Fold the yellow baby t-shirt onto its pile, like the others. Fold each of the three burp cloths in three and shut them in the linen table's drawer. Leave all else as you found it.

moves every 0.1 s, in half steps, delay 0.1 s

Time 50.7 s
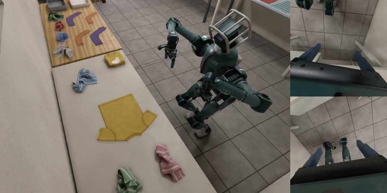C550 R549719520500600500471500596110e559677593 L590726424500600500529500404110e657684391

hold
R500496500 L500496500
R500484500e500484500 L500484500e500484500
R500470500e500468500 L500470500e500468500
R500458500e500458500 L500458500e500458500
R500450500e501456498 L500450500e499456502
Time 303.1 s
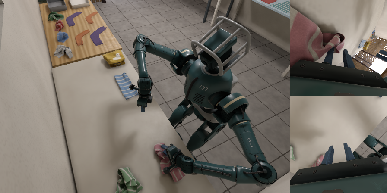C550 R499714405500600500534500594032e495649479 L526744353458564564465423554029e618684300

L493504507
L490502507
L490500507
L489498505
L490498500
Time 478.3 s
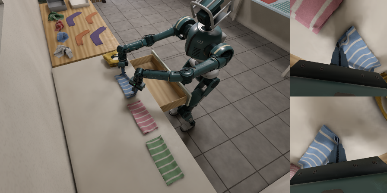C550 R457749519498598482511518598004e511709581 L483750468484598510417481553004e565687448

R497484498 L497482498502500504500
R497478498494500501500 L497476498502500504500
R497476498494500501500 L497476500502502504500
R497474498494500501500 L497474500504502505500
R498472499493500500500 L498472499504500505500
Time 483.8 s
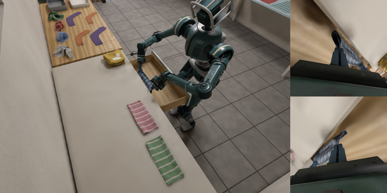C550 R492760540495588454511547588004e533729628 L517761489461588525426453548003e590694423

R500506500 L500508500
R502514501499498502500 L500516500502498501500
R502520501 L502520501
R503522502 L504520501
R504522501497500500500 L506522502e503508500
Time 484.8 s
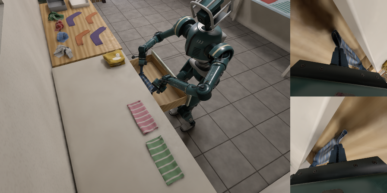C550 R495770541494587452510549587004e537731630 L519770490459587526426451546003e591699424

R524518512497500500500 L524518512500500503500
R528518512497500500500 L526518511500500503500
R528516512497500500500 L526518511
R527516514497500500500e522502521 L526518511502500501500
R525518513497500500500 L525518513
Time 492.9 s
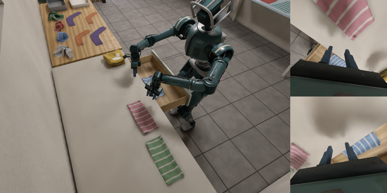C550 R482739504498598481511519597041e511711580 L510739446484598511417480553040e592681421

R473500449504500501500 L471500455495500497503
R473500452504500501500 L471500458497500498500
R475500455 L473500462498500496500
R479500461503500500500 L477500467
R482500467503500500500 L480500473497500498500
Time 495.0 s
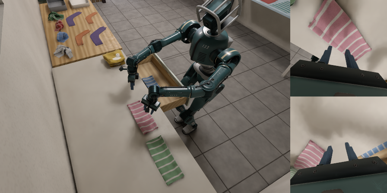C550 R479739470499599486511514598041e523696539 L507739414489599507417486554043e588682413

B500535500
B500532500
B500529500
B500525500
B500520500
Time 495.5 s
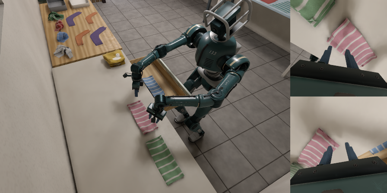C550 R487739454499599486511514598041e531696522 L515739397489599507417486554043e596682397

B500514500
B500509500
hold
hold
hold
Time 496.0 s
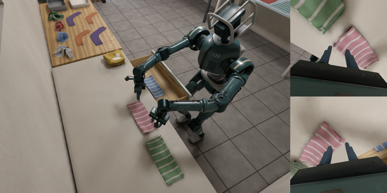C550 R490739447499599486511514598041e534696516 L518739391488599507417486554043e599682390

hold
hold
R500508500 L500508500
R499514502 L500516500
R499522502 L498522499
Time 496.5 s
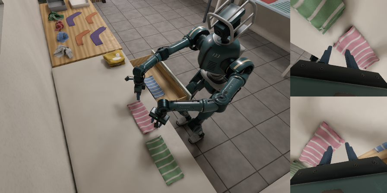C550 R490740448499599486511514598041e534697516 L518740391489599507417486554043e599682390

R499524502 L498524499
R499526502 L498526499
R499524502 L498526499
R499522502 L498522499
R499518502502500501500 L498518499
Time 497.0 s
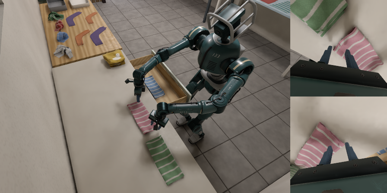C550 R490746448499599486511514598041e534699517 L517746391489599507417487554043e598685391

R500510500 L500510500
hold
L500500500
hold
R500500500
R500506500 L500508500
R499514502 L498514499
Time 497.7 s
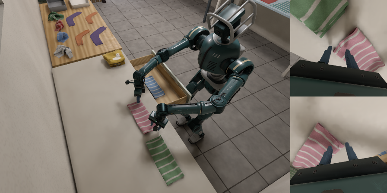C550 R490748448498599486511514598041e535700516 L517748391489599507417486554043e598687391

R499520502 L498518499
R499520502 L498518499
R499514502 L500514500
R499510502 L500508500
R500508500 L500506500
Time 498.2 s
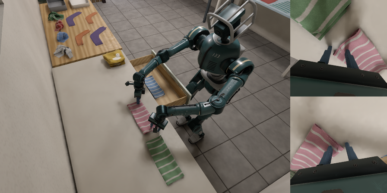C550 R489752449498599486511514598041e535702516 L517752391489599507417486554043e598689392

L500508500
L499508502
L499508502
L498510499
R500508500498500499495 L498510499502498501493
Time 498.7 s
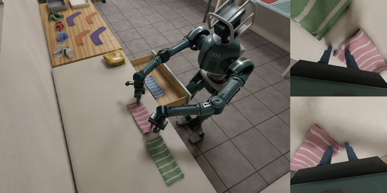C550 R489752449498599487511514598041e535702516 L517753391488599507417486554043e598689392

R500510497 L497508500
R499510494500500500491 L496508502500500500488
R499508492 L491508506
R500508490498500499493 L491508506502500501492
R500508490 L492506504
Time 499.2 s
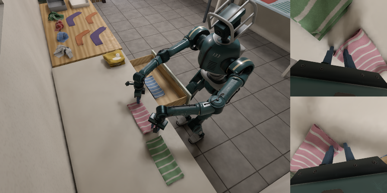C550 R489752449498599487511513599032e536701515 L517754391489599506416487553032e597690393

R500506490497500500493 L493506503502500501494
R499506487 L492508504
R499506492498500499494 L495508504502500501494
R499508492 L493508503
R498508496500500500495 L496506502500500500496
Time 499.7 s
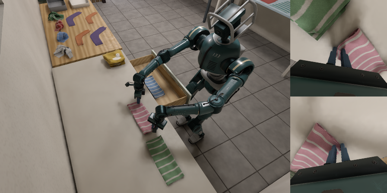C550 R489752447498599486511514598013e536701513 L516754392488599507416486553013e596690393

R498508496 L496508502
R500508497 L497508500501500498495
R500508497 L496508502
R500508497
R500510497501500498495
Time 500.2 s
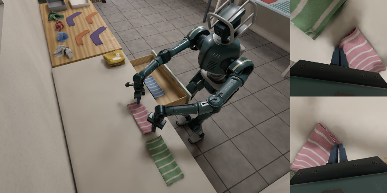C550 R489752446498599486511514598007e537700512 L514754392488599508416486553003e595690394

hold
hold
R500508503
hold
R499510502 L500508500
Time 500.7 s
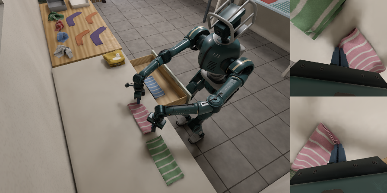C550 R489752445498599486511514598003e538699511 L514754392488599508416486553003e595690395

hold
hold
hold
R499502502498502499500 L500502500500500500500
R499494502496502499500 L498494499502500501500
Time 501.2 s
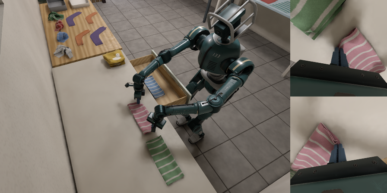C550 R489752445498599486511514598003e538699511 L514754393488599508416486553003e595690395

R497486500 L498484499502500504500
R498478499494500501500 L498476499504500505500
R500472497493500500500 L500474497504500505500
R497474500493502500500 L498472499504500505500
R496472499493502500500 L498470499505500506500
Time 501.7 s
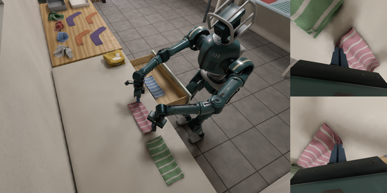C550 R489747445498598481512519597003e535700515 L514749392484598510417481553003e597689393

R497470498492500501500 L498470499505500506500
R498470499492500501500 L497470498504500508500
R498472499493500500500 L497472498504500508500
R498476499493500500500 L498474499504500505500
R498476499492500501500 L498476499504500505500
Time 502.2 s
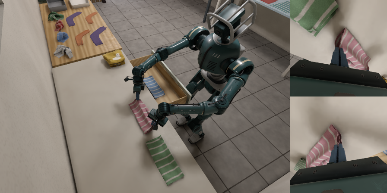C550 R488739445497596474512526596003e533699519 L513741392478596515419473552003e600686390

R497480500493500500500 L497478500504500505500
R498484499496500499500 L498484499502500504500
R498490499497500500500 L500492500500500503500
L500496500
hold
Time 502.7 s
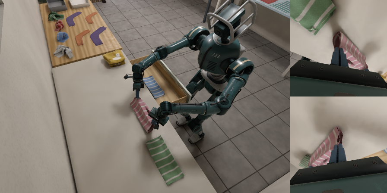C550 R488735444497595469512531594003e532698522 L513737392475595516420470551003e602685388

hold
hold
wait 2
R502488504497500500500 L499490504502500501500
R501476508494500501500 L500476507504500505500
R500468510494500501500e494500513 L500466510504500508500e513484489
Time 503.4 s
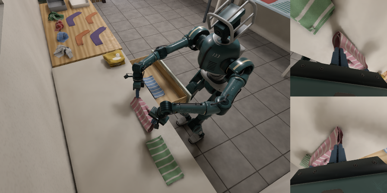C550 R488733445496595468511532594003e531699523 L513735393474595517420469551003e602685388

R500464510494500501500e494500518 L502464511504500505500
R501464513492500501500 L501466513504500505500
R500468514492500501500 L498468516504500508500
R500476517493500500500 L500474517504500508500
R502484518494500501500 L501484520505500506500
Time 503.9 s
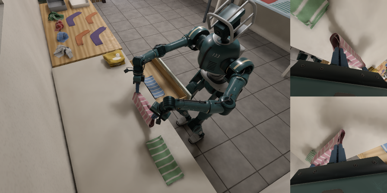C550 R488724448495592462511538592003e529699529 L513726396468592520422462550003e605682386

R501492523494500501500 L500490524
R499496526 L499496526
R498498530 L498498530500502503500
R499500533 L497498535
R498500538498500499500 L498498538e499492502
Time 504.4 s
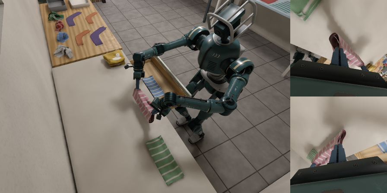C550 R488723455495591459511541591003e528701536 L513724403465591523424458550003e606682385

R497498542e498514538 L497498542
R495498548 L496500547502500501500
R496500551 L496500551
R495496553497500500500 L493496554e489492509
R496500558 L496496558e487486511
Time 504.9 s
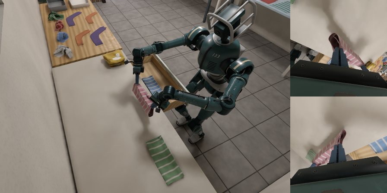C550 R487722468495591458511542590003e527704547 L512723416465590523424457549003e605682386

R494500560 L494498560502500501500
R493500561 L495500563
R494496564 L494498564500500503500
R496498568497500500500 L494498567
R496500568 L496498568
